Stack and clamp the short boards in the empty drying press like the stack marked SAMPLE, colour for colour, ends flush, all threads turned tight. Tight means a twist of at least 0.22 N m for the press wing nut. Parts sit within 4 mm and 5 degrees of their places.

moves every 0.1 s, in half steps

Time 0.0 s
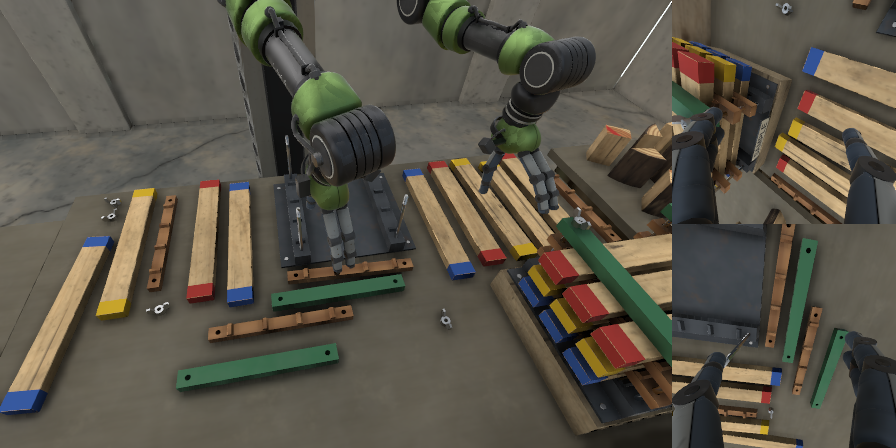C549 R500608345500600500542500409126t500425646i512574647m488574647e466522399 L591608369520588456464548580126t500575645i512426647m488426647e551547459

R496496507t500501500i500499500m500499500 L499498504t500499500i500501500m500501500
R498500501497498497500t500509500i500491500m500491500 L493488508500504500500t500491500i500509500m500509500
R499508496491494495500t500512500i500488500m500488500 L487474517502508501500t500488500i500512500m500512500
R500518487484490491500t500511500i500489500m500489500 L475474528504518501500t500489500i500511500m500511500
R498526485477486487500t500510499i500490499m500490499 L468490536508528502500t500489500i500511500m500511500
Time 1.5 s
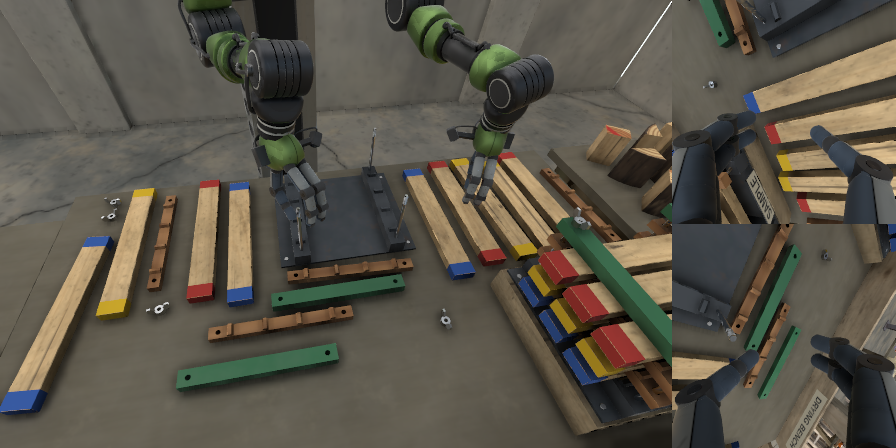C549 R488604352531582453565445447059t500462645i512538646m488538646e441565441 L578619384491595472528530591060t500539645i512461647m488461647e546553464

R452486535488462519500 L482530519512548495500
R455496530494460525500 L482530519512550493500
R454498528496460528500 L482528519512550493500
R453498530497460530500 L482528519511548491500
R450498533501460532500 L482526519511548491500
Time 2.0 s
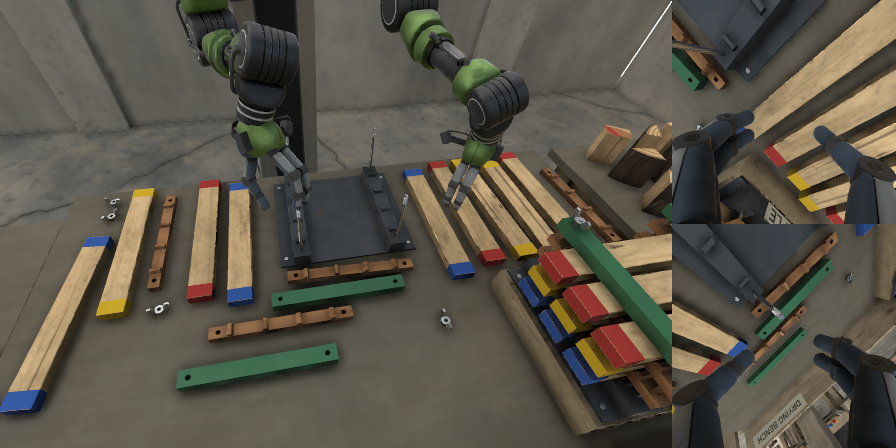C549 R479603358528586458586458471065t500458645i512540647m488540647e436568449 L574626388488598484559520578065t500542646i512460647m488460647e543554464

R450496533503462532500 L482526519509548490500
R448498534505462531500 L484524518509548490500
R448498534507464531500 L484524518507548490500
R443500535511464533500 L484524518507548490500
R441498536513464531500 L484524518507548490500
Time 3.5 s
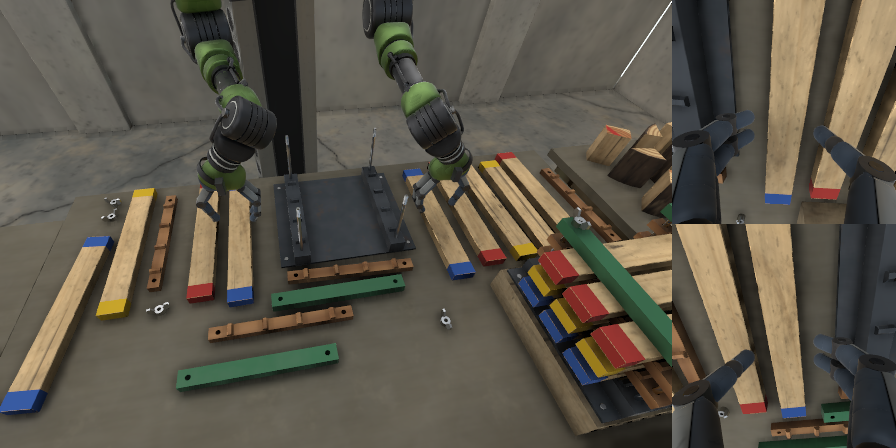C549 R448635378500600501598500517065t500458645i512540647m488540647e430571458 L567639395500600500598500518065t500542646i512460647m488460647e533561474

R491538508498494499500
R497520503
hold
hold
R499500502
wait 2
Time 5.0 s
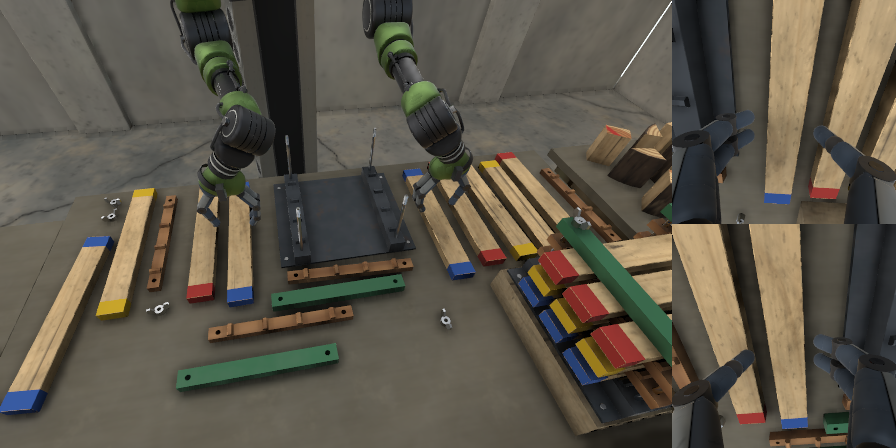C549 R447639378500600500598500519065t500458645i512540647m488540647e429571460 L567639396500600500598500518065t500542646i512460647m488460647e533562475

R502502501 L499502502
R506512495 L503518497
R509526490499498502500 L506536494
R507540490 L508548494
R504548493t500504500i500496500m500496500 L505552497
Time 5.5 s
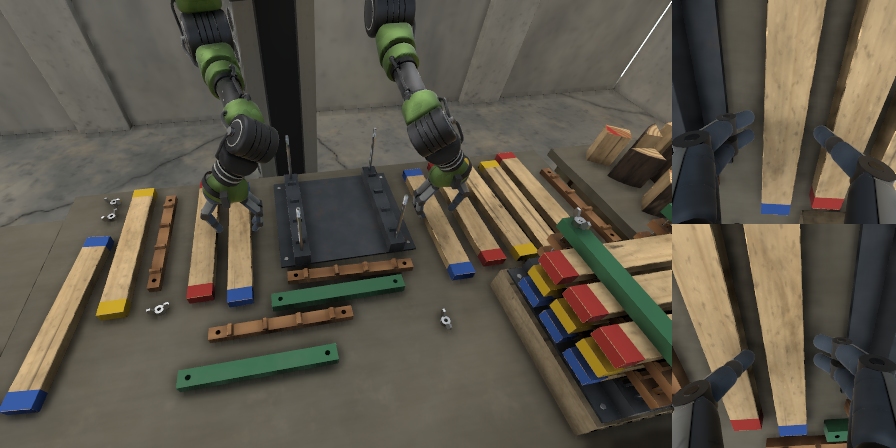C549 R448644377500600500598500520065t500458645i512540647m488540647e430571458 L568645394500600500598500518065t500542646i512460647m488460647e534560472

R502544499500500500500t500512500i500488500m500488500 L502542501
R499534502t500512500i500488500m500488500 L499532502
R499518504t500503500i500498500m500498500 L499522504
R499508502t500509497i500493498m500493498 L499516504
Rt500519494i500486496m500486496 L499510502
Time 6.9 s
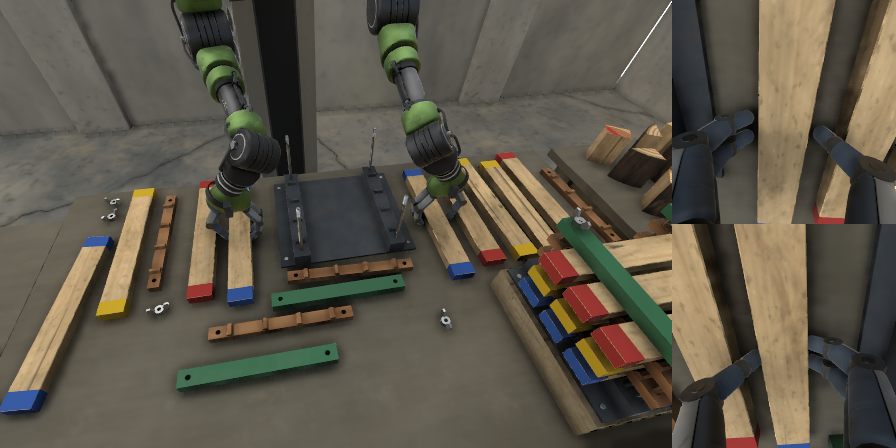C549 R448649376500600500598500520044t500469644i512530646m488530646e431570456 L568651394500600500598500518065t500542645i512459646m488459646e535557467

R500444500500488500500 L499490504t500492500i500508501m500508501
R499422502500476500500 L499486502t500488500i500512500m500512500
R499412504500466500500 L499486502500500500500t500488500i500512500m500512500
R499412504500458500500 Lt500495499i500504499m500504499
R499422504500458500500 Lt500487496i500510498m500510498
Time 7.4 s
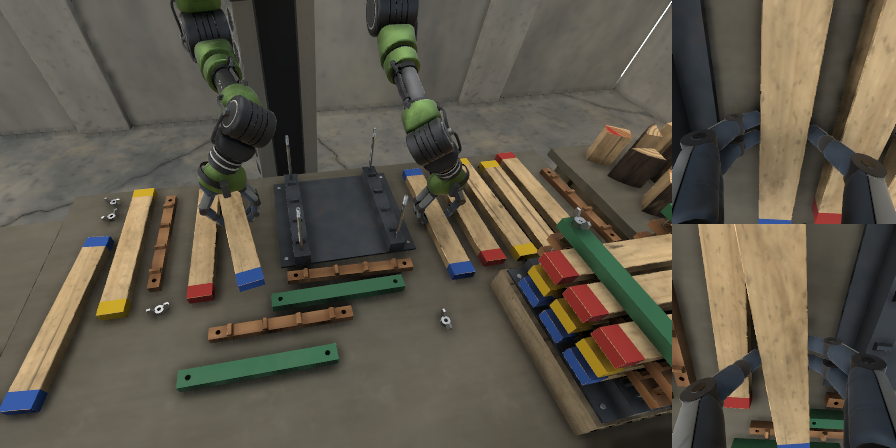C549 R449633376500600500592500539044t500469644i512530646m488530646e429571461 L568649394500600500598500518047t500532645i512468646m488468646e535558469

R499434502500462500500 Lt500477493i500517496m500517496
R499446502500468500500 Lt500476492i500519495m500519495
R499458502500476500500 Lt500475492i500521495m500521495
R499472502498484499500
R499484502
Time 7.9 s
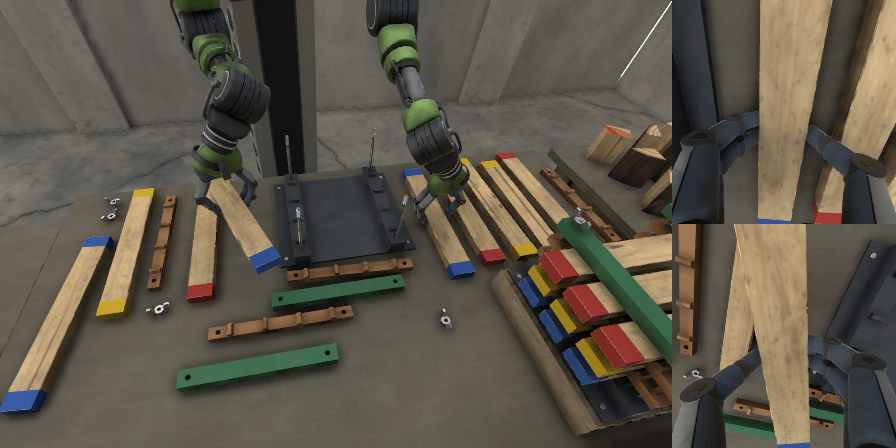C549 R449624376500600500583500556044t500469644i512530646m488530646e427571465 L568649394500600500598500518044t500530644i512469646m488469646e535558469

Li500521494
hold
R499498502500500500500
hold
L499494504
L498478506
R501494502 L497456510500502500500
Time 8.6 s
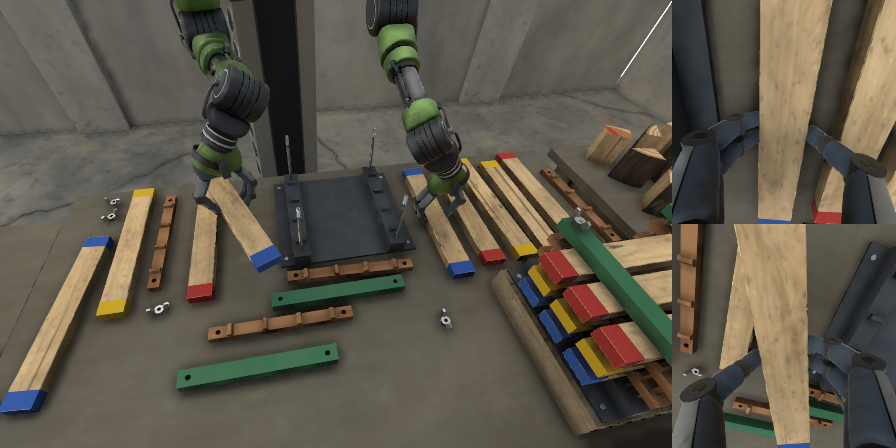C549 R448624376500600500582500557044t500469644i512530646m488530646e427572465 L568649394500600500598500518044t500530644i512469646m488469646e534559469

R505482504500498500500 L492426519500508500500
R511462503500494500500 L487402529500514500500
R520436504500490500500 L481382542500522500500
R528412504500484500500 L478372552500526500500
R541392504500478500500 L476368558500530500500
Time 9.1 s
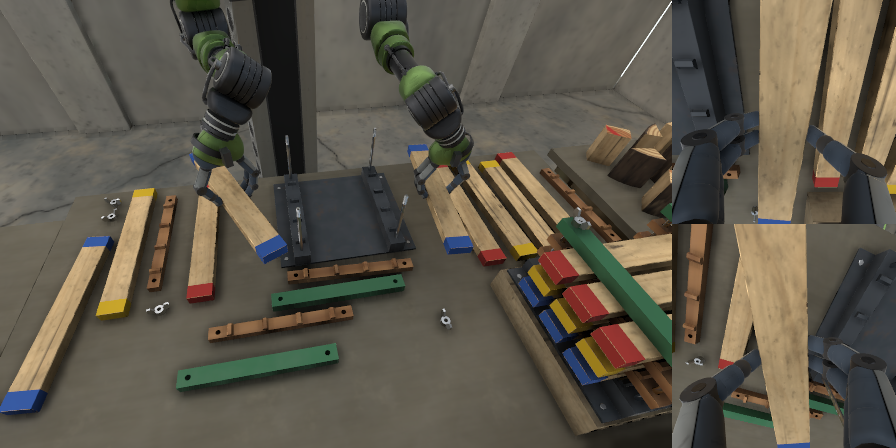C549 R451616377500600500579500561044t500469644i512530646m488530646e427571464 L566629400500600500600500507044t500530644i512469646m488469646e531566484

R553388506500470500500 L474368559500532500500
R569410506500462500500 L473370561500532500500
R581444508500456500500 L470376564500534500500
R589474508500452500500 L467400574502538501500
R591488509501450498500 L462430583502544501500
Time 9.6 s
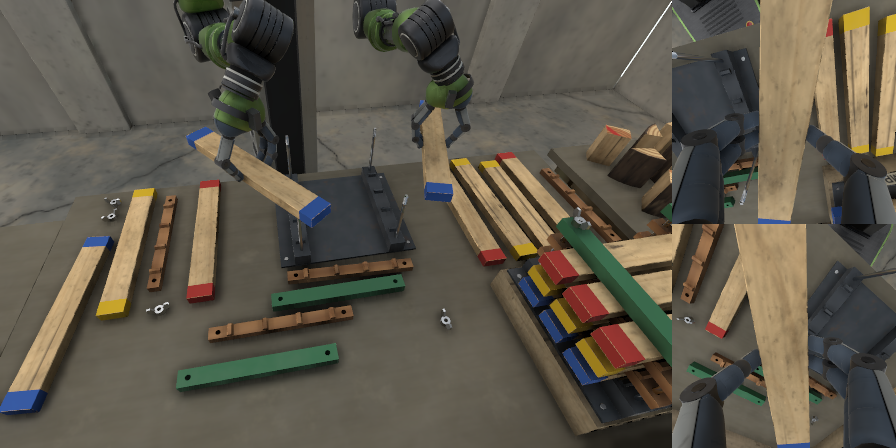C549 R465600377499600500561501579044t500469644i512530646m488530646e431571460 L560604413500600500599500484044t500530644i512469646m488469646e528570499

R593496510501450498500 L460462590502548501500
R593496510501450498500 L459482594500550500500
R593496510499450498500 L459492594500550500500
R591498509498450499500 L457496594500550500500
R592498507499450498500 L457498592500550500500
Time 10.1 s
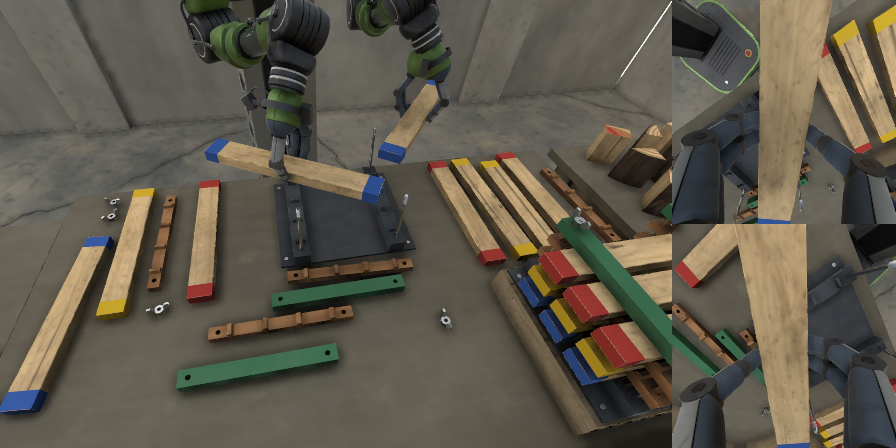C549 R485599379500600500529500596044t500469644i512530646m488530646e436570458 L552599432500600500587500451044t500530644i512469646m488469646e524572521

R592500507500450500500 L457498594499550502500
R592506507501450498500 L457498594499550502500
R589518508501452498500 L457500594500550500500
R575554508501460498500 L458504590500548500500
R558590507501468498500 L459510586500546500500
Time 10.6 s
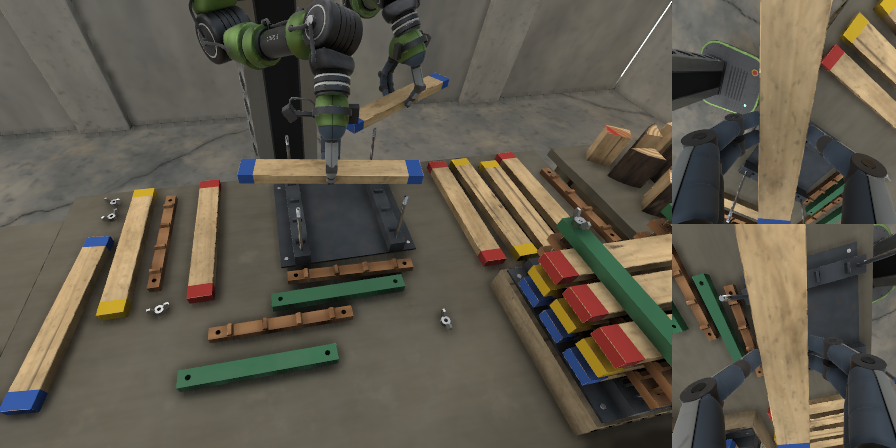C549 R504603380500600500495500600044t500469644i512530646m488530646e441569454 L543600450501600500564500423044t500530644i512469646m488469646e520567547

R538618505501478498500 L464514577499540502500
R526624504499484498500 L468518565499534502500
R516614503499490498500 L476516551500526500500
R510598503498492499500 L483512537500520500500
R504576501 L489506522
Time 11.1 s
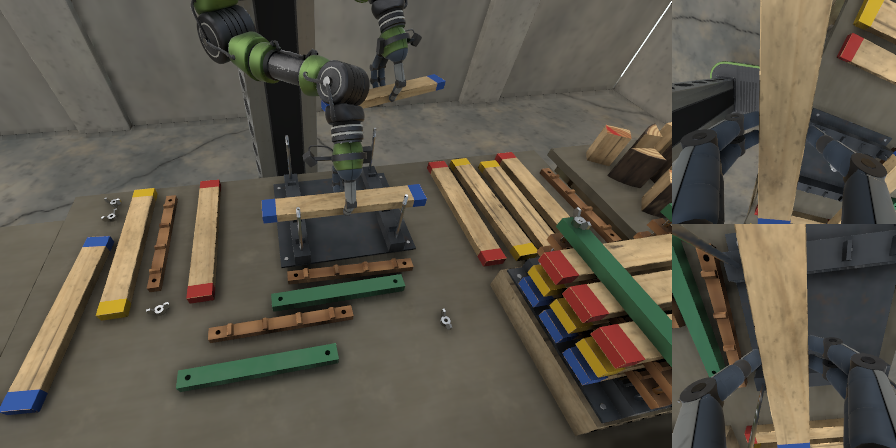C549 R510626381500600500482500598044t500470644i512530646m488531646e442569455 L537603463500600500544500410044t500530644i512469646m488469646e518559564

R502554501
R501530502 L496500505
R499514502 L497498503t500476493m500522494
hold
R498500501
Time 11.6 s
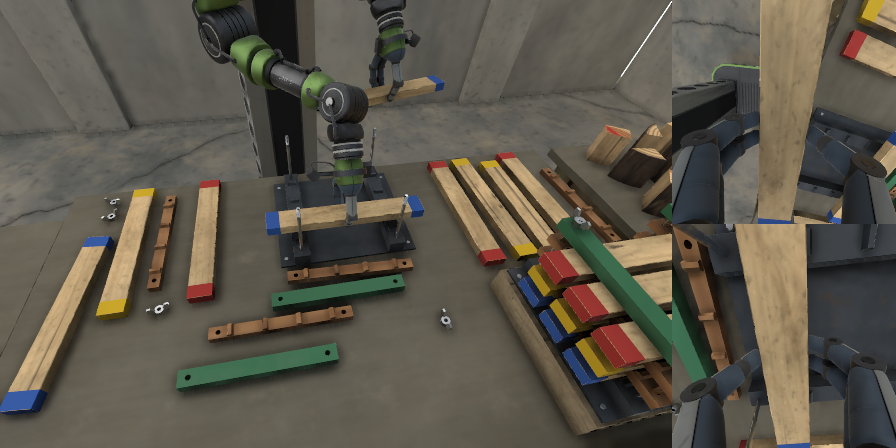C549 R511634381500600500481500598044t500470644i512531646m488531646e443568454 L537604464500600500542500409044t500530645i512469646m488469646e518558566

hold
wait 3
L498500501
hold
hold
hold
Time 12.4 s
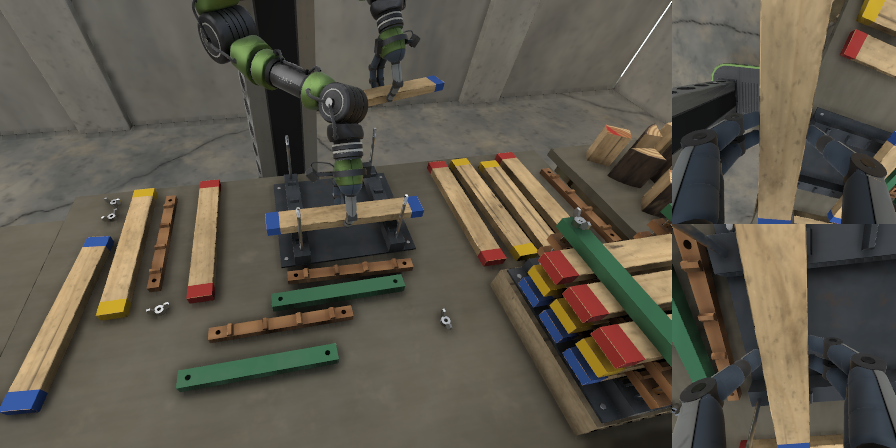C549 R511634380500600500481500598044t500470644i512531646m488531646e443568454 L537604464500600500542500409044t500530645i512469646m488469646e518558566

R498506501 L498498501
R498516501501498498500
R498524499
R500526500
R500524500
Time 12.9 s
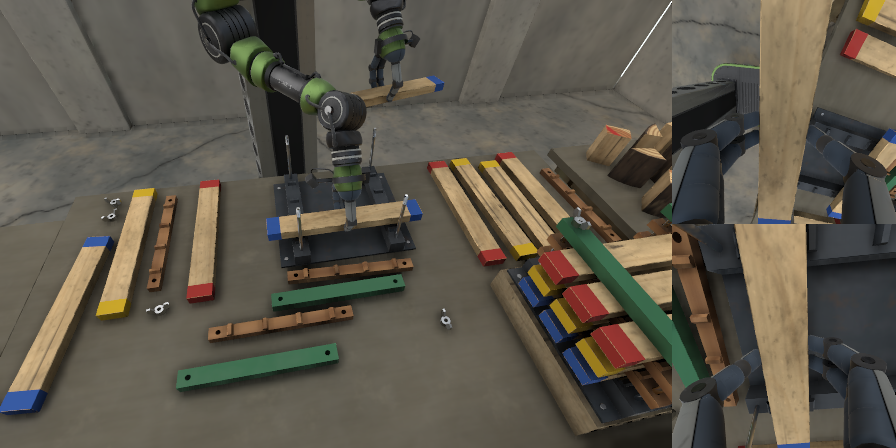C549 R511638380500600500480500598044t500470644i512531646m488531646e443568454 L537604464500600500542500409044t500530645i512469646m488469646e518558566

R499522502t500518495i500484496m500484496
R498514501t500506499i500495499m500494499
Rt500499500i500501500m500501500
Rt500498500i500502500m500502500
Rt500497500i500503500m500503500
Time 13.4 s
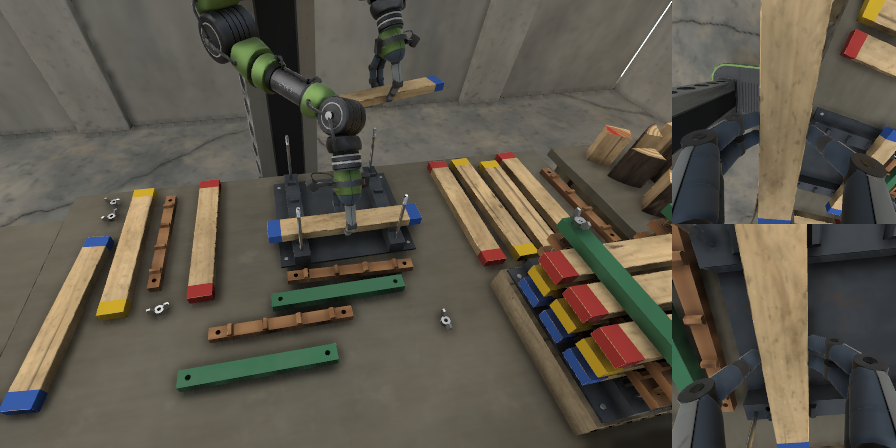C549 R511640380501600500480500598049t500467644i512533646m488533646e443568454 L537604464500600500542500409044t500530645i512469646m488469646e518558566

Ri500503500m500503500
Rt500498500
Rm500502500
Rt500498500
Rt500498501
Ri500501500
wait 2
R496480501500502500500 L498486501
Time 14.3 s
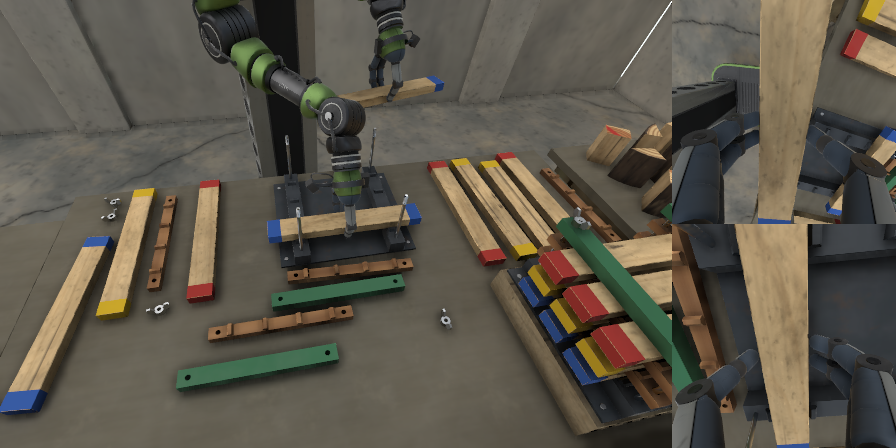C549 R511641380500600500480500598055t500463645i512536646m488535646e443568454 L537604464500600500542500409044t500530645i512469646m488469646e518558565

R494460500500504500500 L498476501
R484432497500508500500 L498468501
R473412492500512500500 L497470503
R460396488500518500500 L498478501
R451386483500524500500 L498488501
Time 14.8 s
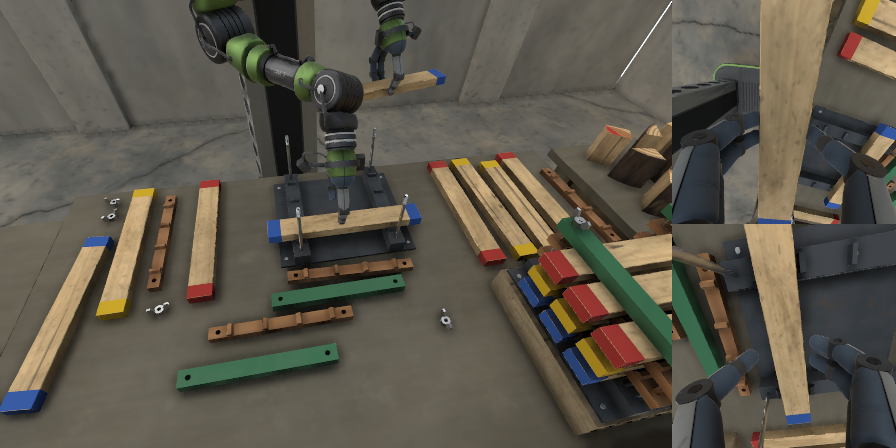C549 R506625379501600500488500599055t500463645i512536646m488535646e441569455 L536599464500600500542500409044t500530645i512469646m488469646e518558565

R445382481500528500500
R442382478499530502500
R432394477501534502500
R422410474501538502500
R413440469502542501500
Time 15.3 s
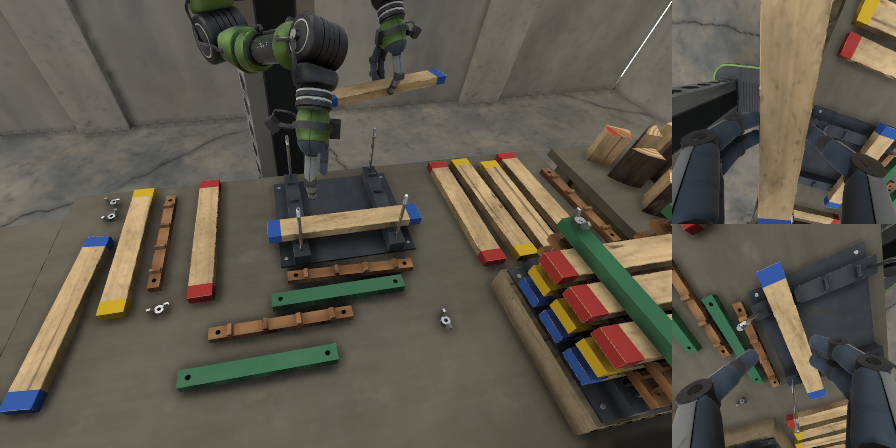C549 R493603374500600500512500599055t500463645i512536646m488535646e439569454 L537599464500600500542500409044t500530645i512469646m488469646e518558565

R409466468500544500500
R409484468500544500500
R415494470499542502500
R427496473499538502500
R437498479499532502500
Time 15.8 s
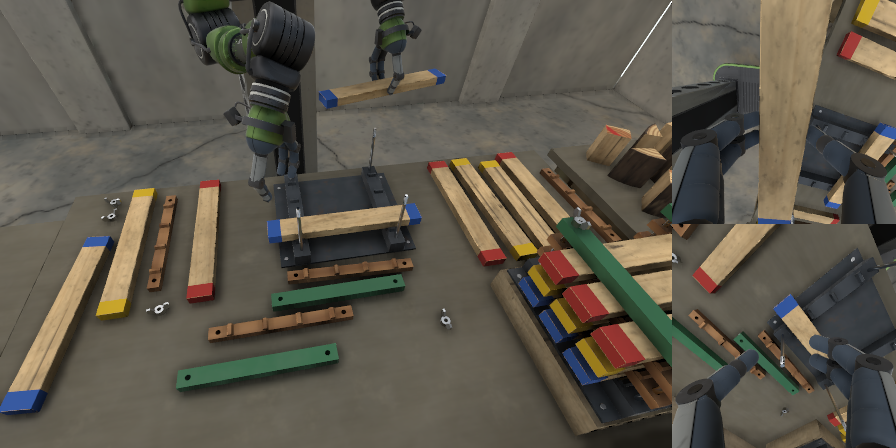C549 R476600367500600500541500591055t500463645i512536646m488535646e437569452 L536599464500600500542500409044t500530645i512469646m488469646e518558565

R450498485499524502500
R464498489500518500500
R476498495
hold
R496498501
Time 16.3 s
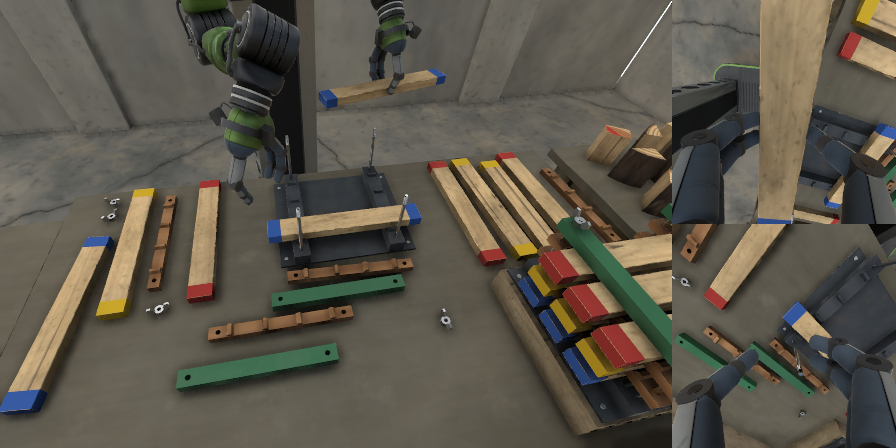C549 R470600365500600500550500587055t500463645i512536646m488535646e436569451 L536599464500600500542500409044t500530645i512469646m488469646e518558565

hold
L499498502
hold
B503497497
B510489487
B521478474
B530467462
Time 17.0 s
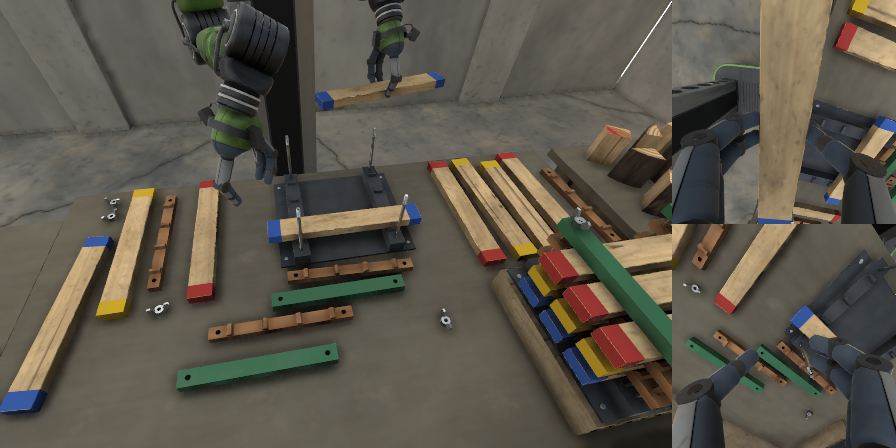C549 R463599361500600499553501585055t500463645i512536646m488535646e431569447 L533599458500600499539499408044t500530645i512469646m488469646e518558557

B537459454
B540456450
B538458451
B533464457
B524473468
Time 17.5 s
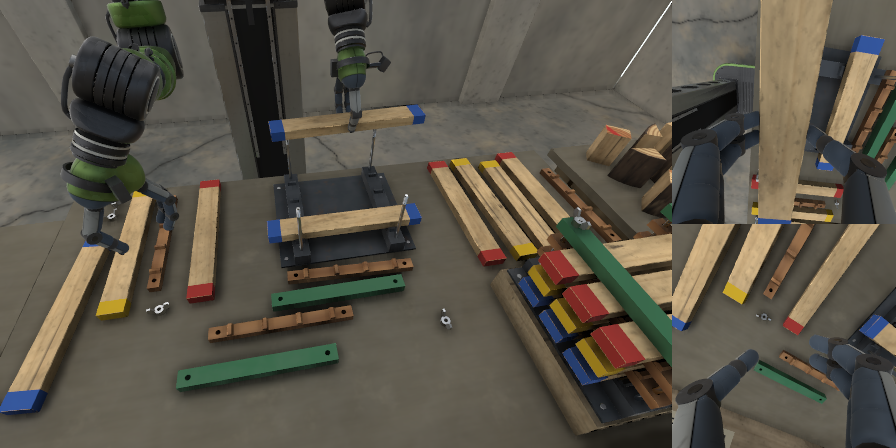C549 R423601335501600501566499575055t500463645i512536646m488535646e408569428 L509599418500600501523501403044t500530645i512469646m488469646e513558522

B514484481
hold
hold
R506498504500500502500
hold
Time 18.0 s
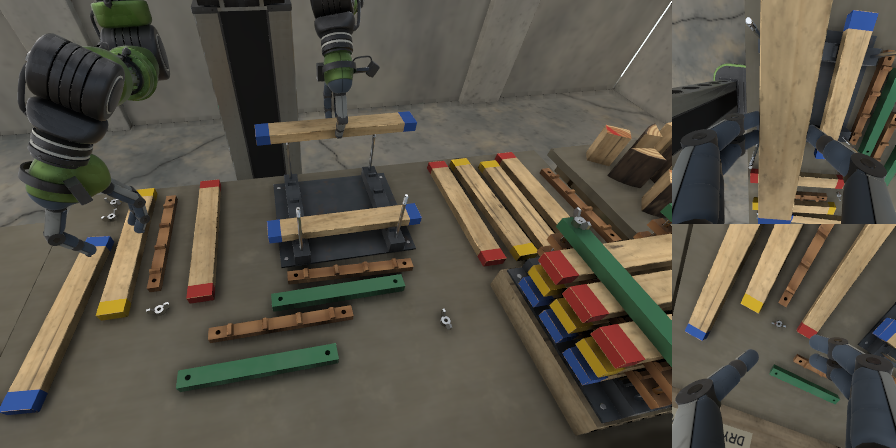C549 R416600334500600500569500573055t500463645i512536646m488535646e403569426 L505599415500600500519500402044t500530645i512469646m488469646e511558516

hold
R494502494
hold
hold
hold
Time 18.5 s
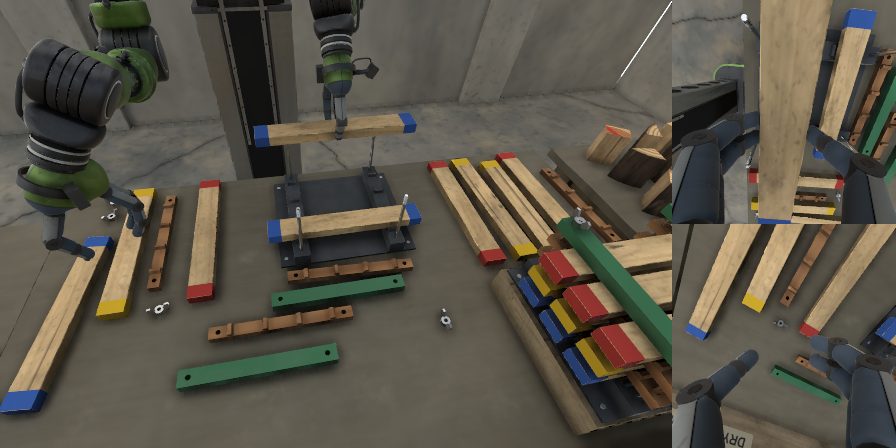C549 R416601333500600500569500573055t500463645i512536646m488535646e403569425 L504599413500600500519500402044t500530645i512469646m488469646e511558516

hold
hold
hold
hold
R486508501500506500500t500495500i500505500m500506500 L498514502
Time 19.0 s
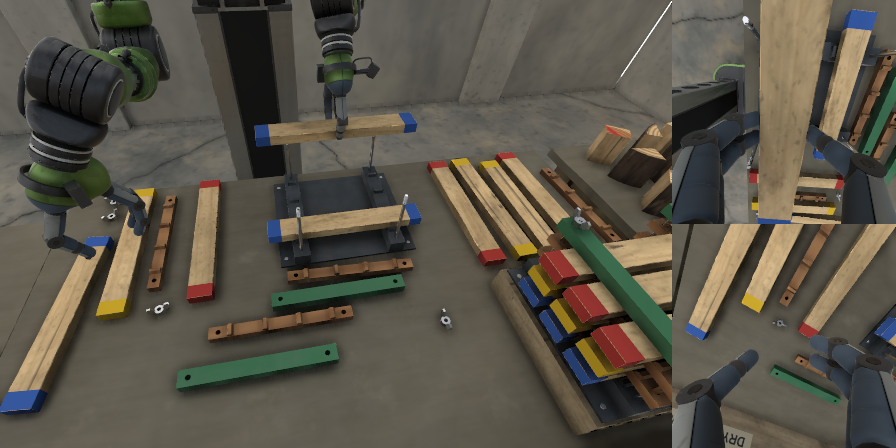C549 R416600333500600500569500573055t500463645i512536646m488535646e404569425 L505599414500600500519500402044t500530645i512469646m488469646e511558516

R472518500500512500500 L500534502
R454534497500522500500 L500564504
R440546495500528500500 L500588502
R426558492500536500500 L498608502
R414564491500540500500 L498618500500502500500
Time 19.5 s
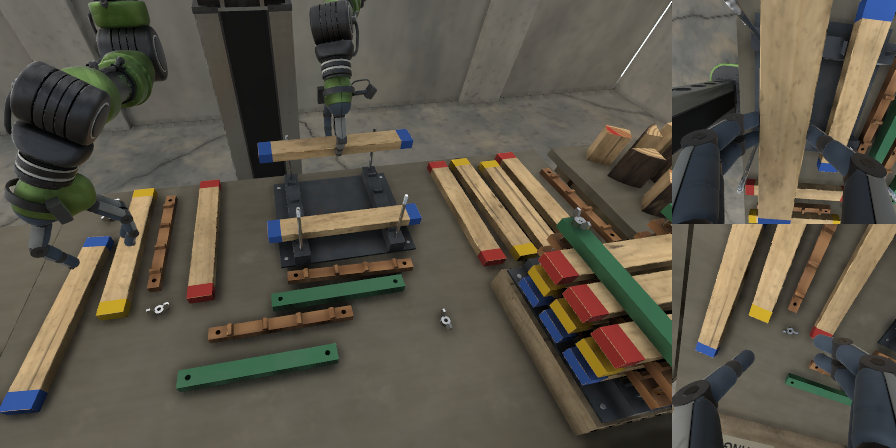C549 R407607332500600500579500562065t500458645i512540646m488541646e402569425 L504613414500600500519500402044t500530645i512469646m488469646e511558517

R408568491500544500500 L498612502
R406570489498544502500 L498596502
R406570489498544502500 L500572502
R408570491500544502500 L500552502
R412566491500542500500 L500530502
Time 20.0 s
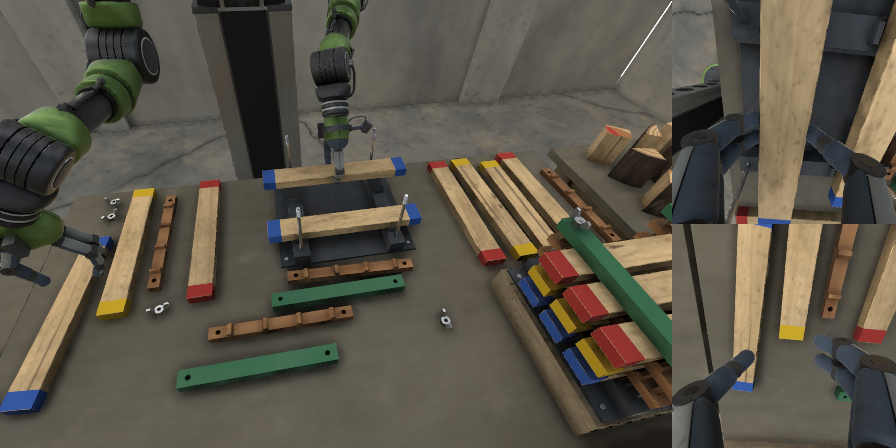C549 R388622329500600500594500534065t500458645i512540646m488541646e398568421 L504632413500600500518500402044t500530645i512469646m488469646e510559515

R420562492500538500500 L500514502t500477493i500522494m500522493
R430558494498532502500 L500504502
R444552495498526502500
R460544498500520502500
R474532499500514500500
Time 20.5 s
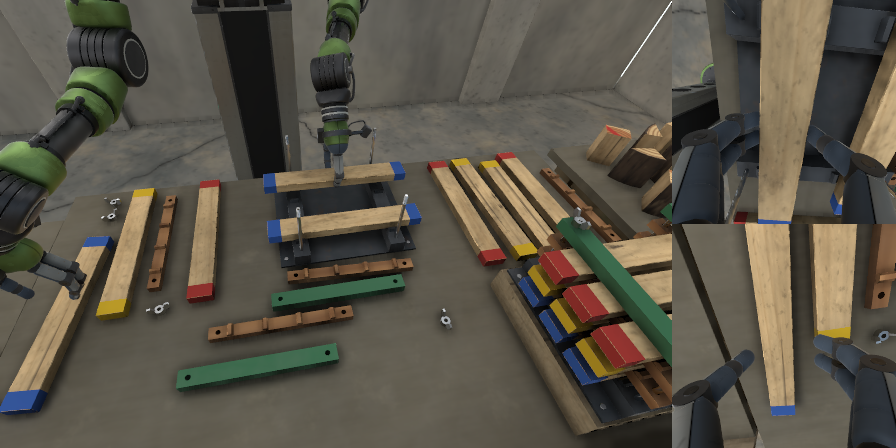C549 R374634328500600500599500512065t500458645i512540646m488541646e395566415 L504634413500600500518500402043t500530645i512469646m488469646e510559515

R486520501
hold
R498502502
R500500502
hold
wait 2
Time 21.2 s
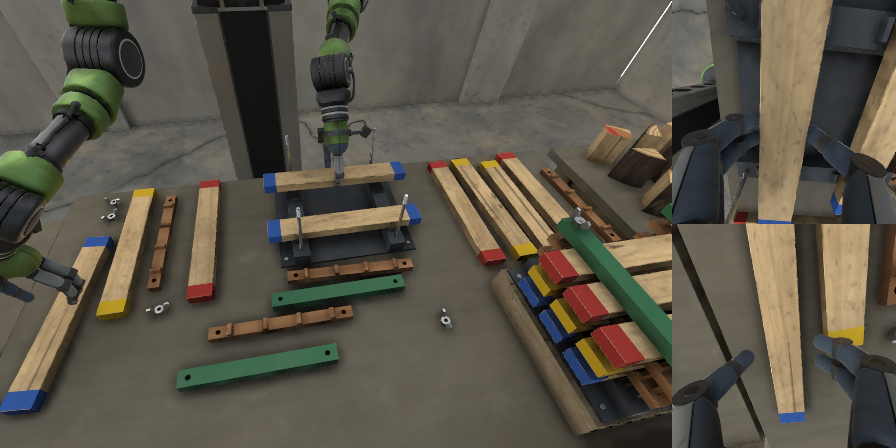C549 R373637327500600500600500509065t500458645i512540646m488541646e395566414 L504634414500600500518500402043t500530645i512469646m488469646e510559515

R500514500 L500508502
R500532498 L498518502
R498546498 L498526502
R500550500t500504500i500496500m500496500 L498528502
R500544500t500512500i500488500m500488500 L500526502
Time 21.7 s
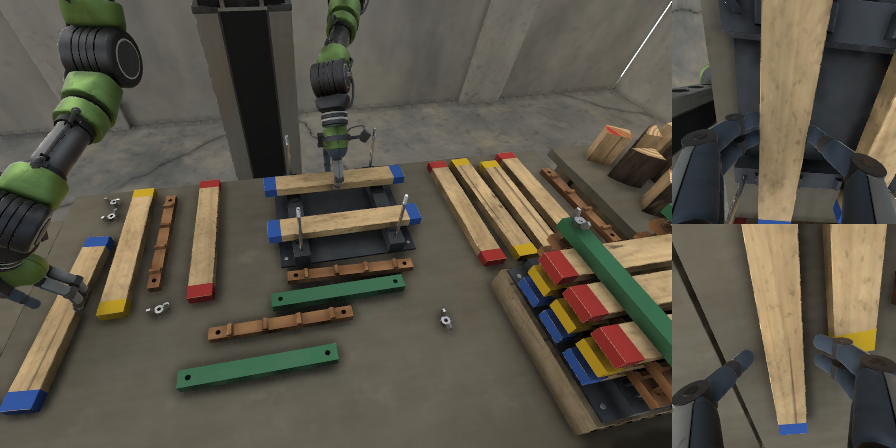C549 R373644327500600500600500509064t500459645i512540646m488541646e395565411 L504638414500600500518500402043t500530645i512469646m488469646e511559514

R500536502t500512500m500488500 L500522502t500482496i500516496m500516496
R500520502t500501500i500499500m500499500 L500514502t500494499i500506499m500506499
Rt500506499i500496500m500496500 Lt500501500i500499500m500499500
Rt500516496i500488498m500489498 L500502502t500502500i500498500m500498500
R500500502t500526491i500480495m500480495 Lt500502500i500496500m500497500
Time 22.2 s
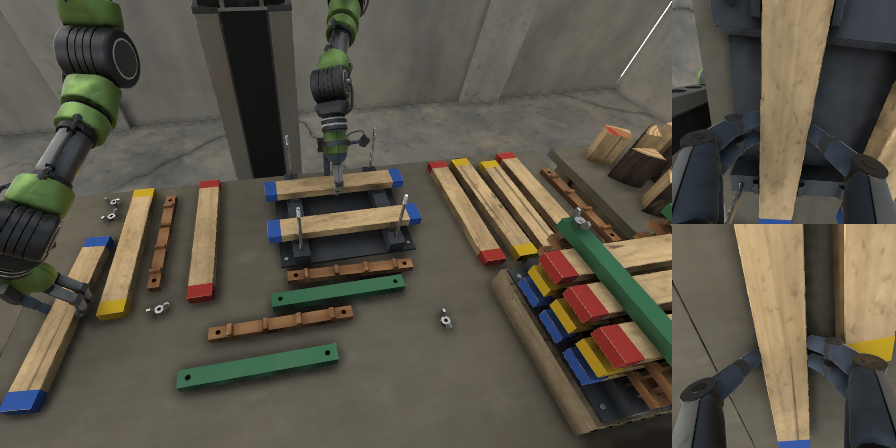C549 R372648327500600500600500509046t500468645i512531646m488531646e395564410 L504641414500600500518500402048t500533645i512468646m488468646e511560513

Rt500525492i500480495m500481495 Lt500502500i500496500m500496500
Rt500525492i500479495m500479495 Lt500502500i500497500m500497500
Lt500502500
Lt500502500
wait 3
Lt500501500
hold
L502498502
hold
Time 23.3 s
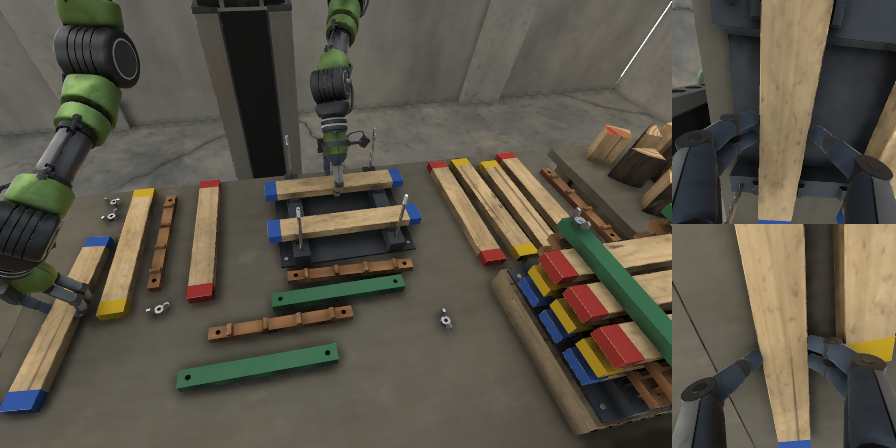C549 R372648327500600500600500509044t500470644i512531646m488531646e394564410 L504641414500600500518500402055t500537645i512464646m488465646e510560513

hold
hold
R502484502500498502500 L502480500
R508466504500496502500 L508462498500496498500
R521444511500492502500 L525444491500486498500
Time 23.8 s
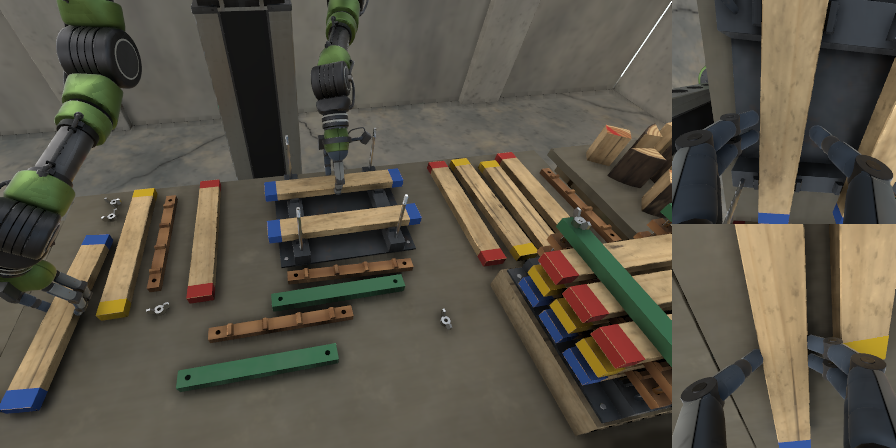C549 R373646327500600500599500510044t500470644i512531646m488531646e395565411 L505637413501600500519500402055t500537645i512464646m488465646e510560514

R541430522498486500500 L545440484500474500500
R566424538500478500500 L567446478500462500500
R588426547500470500500 L580454472500456500500
R601432554500464500500 L588464471500452500500
R607438558500462498500 L590472471500452500500
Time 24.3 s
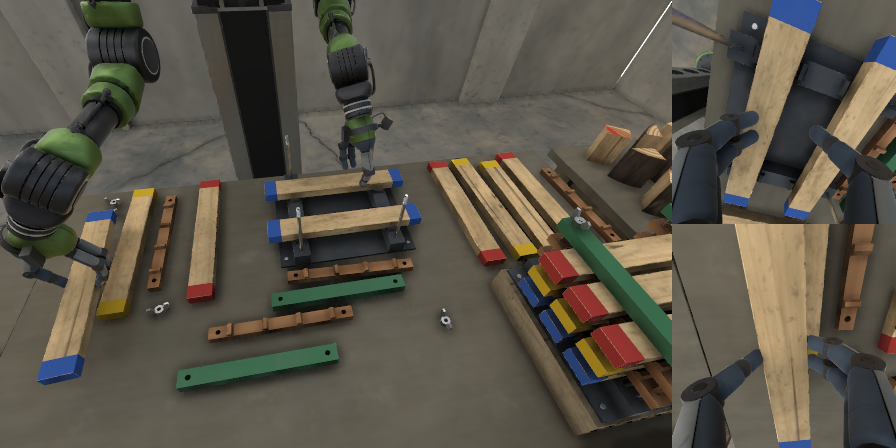C549 R388631335499600500596501528044t500470644i512531647m488531647e398569424 L519627408500600500546500411055t500537645i512464646m488465646e501562510

R611440558500460498500 L592476471500452498500
R611440558500460498500 L592476473500452498500
R611440560500460500500 L592476475500450498500
R611442560500460500500i500478494m500479494 L591474477500450498500
R611442560502462500500 L593474479500450498500
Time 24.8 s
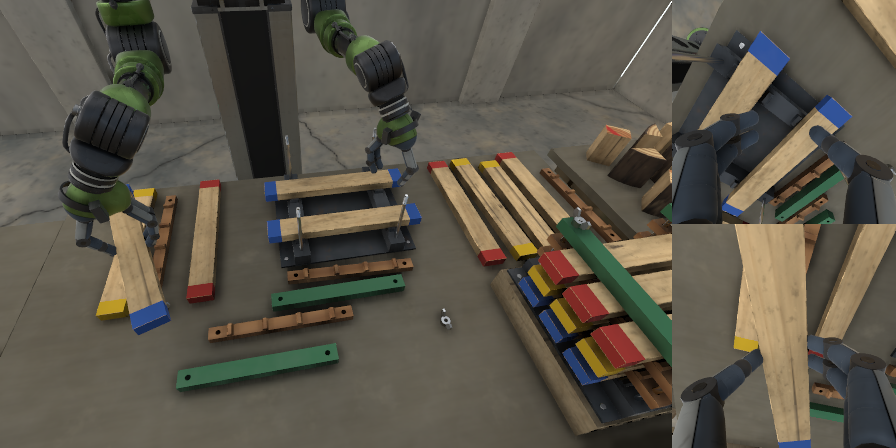C549 R411619347499600499584501554044t500470644i512531646m488531646e399571438 L538623402500600500573500432055t500537645i512464646m488465646e495567496

R611442558502462498500 L595472481500452498500
R611440558502462498500 L597472483500452500500
R609442558500460498500 L599470486500452500500
R609442558500460498500 L601468488500452500500
R611442558500460498500 L605466492500452498500
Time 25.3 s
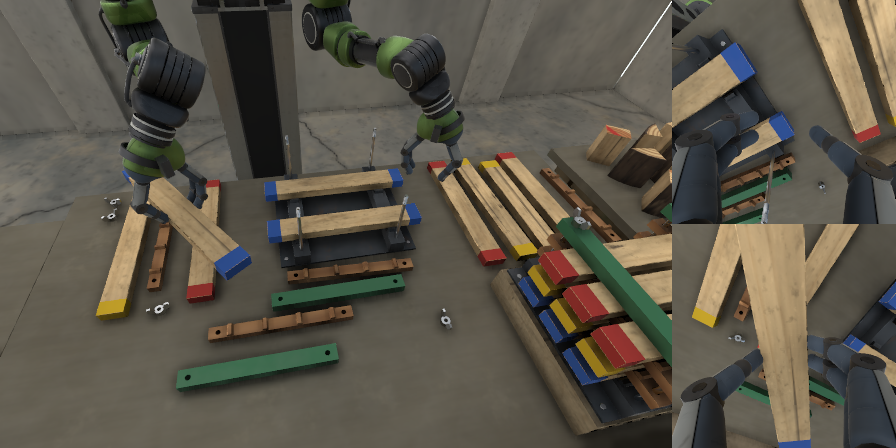C549 R434608359500600499566501575044t500470644i512531646m488531646e399572442 L558617398499600500592501461055t500537645i512464646m488465646e498571480

R611442558500460498500 L608464498500450498500
R613444558500460498500 L614460504500452498500
R615458561500460500500 L615458512500454498500
R619472563502458500500 L613456518500460498500
R621490565502458500500 L601460524500468498500
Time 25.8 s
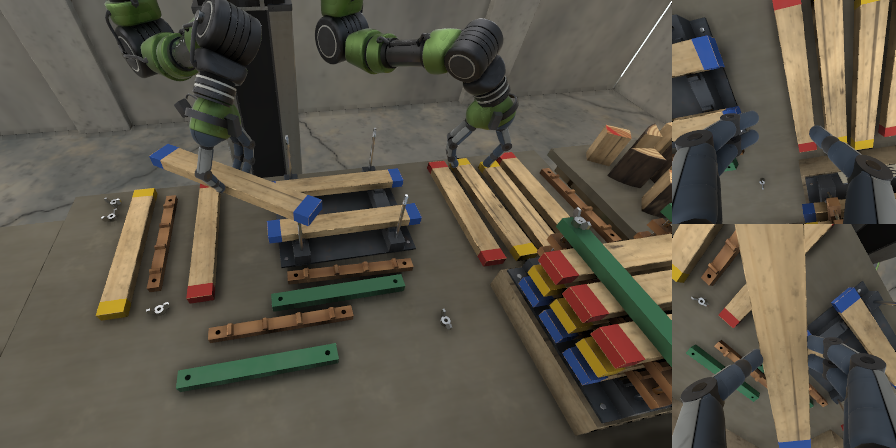C549 R458599371499600499542501591044t500470644i512531646m488531646e403571441 L582609400500600500600500493055t500537645i512464646m488465646e507572465

R621502565502458498500 L585464525500478500500
R613528562500460498500 L565470524500486500500
R605550558500462498500 L545478521
R599570554500464498500 L525486513500496498500
R595578551502466498500
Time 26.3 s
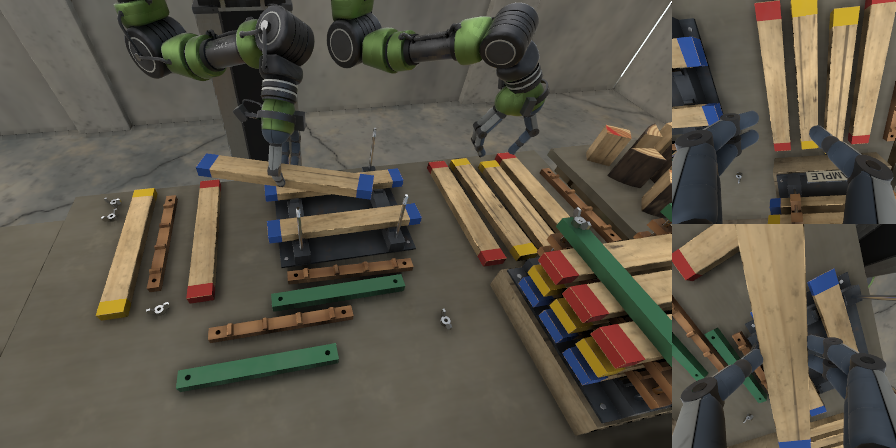C549 R481607383499600499515501599044t500470644i512531646m488531646e409571440 L594604403500600500600500501055t500537645i512464646m488465646e514571459

R595582551502466498500
R593584549500466498500
R589582549500468498500
R584576545500470498500
R572568540500474498500
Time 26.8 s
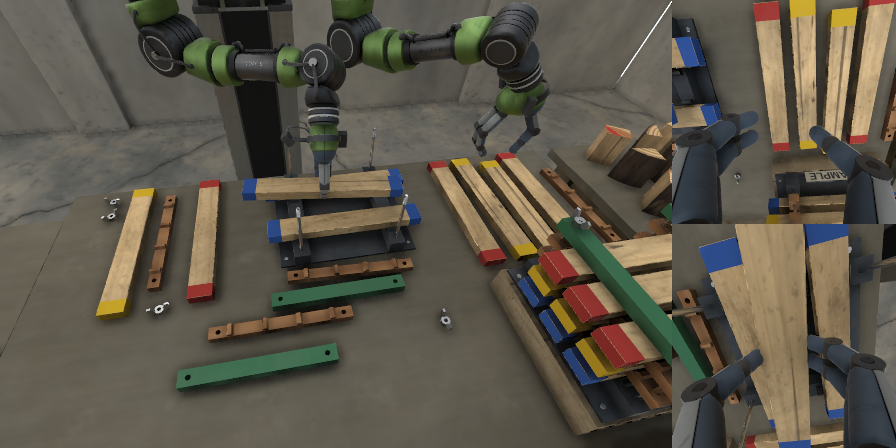C549 R500624393499600500492500600044t500470644i512531646m488531646e416569440 L594604403500600500600500502055t500537645i512464646m488465646e514571459

R560558533500478496500
R543548524500484498500
R527536516500490498500
R514522509500494498500
hold
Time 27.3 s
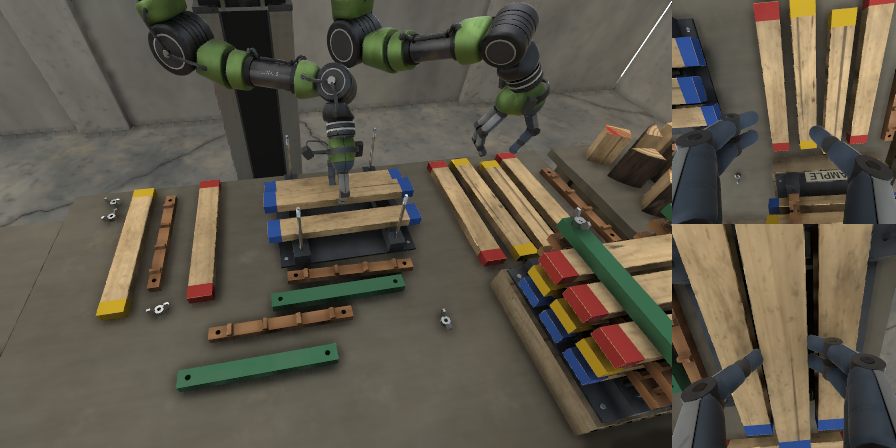C549 R508633397500600500482500598044t500470644i512531646m488531646e422568439 L594604403500600500600500502055t500537645i512464646m488465646e514571459

R500502502
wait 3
L498496502
R496498502 L496496502
hold
hold
